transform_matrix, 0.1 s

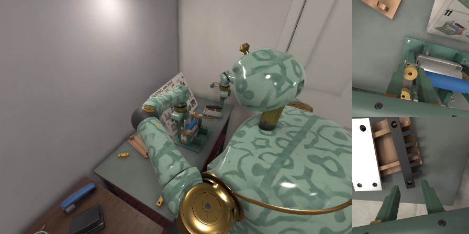R 557 -514 858, 0 0 -100, 60 -80 0, 38. L 512 -73 923, 0 1 -100, 35 -93 -1, 22. Base. Camera 4 371 1514, 62 -50 -61, -65 -76 -3
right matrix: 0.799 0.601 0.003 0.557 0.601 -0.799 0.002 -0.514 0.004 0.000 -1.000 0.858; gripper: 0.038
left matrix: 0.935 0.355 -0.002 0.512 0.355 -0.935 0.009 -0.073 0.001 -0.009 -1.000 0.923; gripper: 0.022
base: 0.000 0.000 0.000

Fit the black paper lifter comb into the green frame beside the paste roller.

right matrix: 0.799 0.602 0.003 0.558 0.602 -0.799 0.002 -0.514 0.004 0.000 -1.000 0.857
left matrix: 0.997 -0.080 -0.001 0.512 -0.080 -0.997 0.004 -0.073 -0.001 -0.004 -1.000 0.922; gripper: 0.011
base: 0.000 0.000 -0.001
